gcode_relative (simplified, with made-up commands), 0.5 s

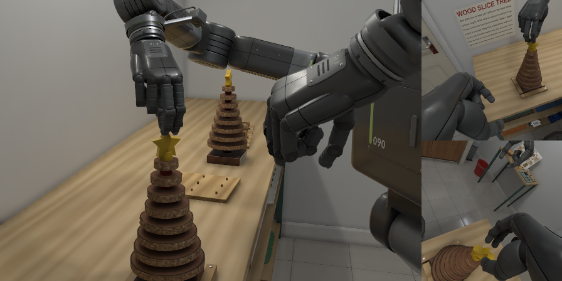R 478 -78 241, 0 0 -100, -7 100 0, 24, tips 15 27 124, 24 66 125, 6 66 125, -10 40 66, -21 39 59. L 388 224 273, -18 -36 -91, -89 45 0, 20, tips 15 -22 124, 15 -71 126, 7 -43 74, -10 -40 66, -22 -39 60. Base. Camera 637 672 432, -29 -92 -27, -95 30 1

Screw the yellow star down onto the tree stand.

T1 G91 G1 X0.3 Y0.0 Z-19.9 A0.5 B0.1 C0.9 S23.7
T2 G91 G1 X0.4 Y-0.2 Z-0.1
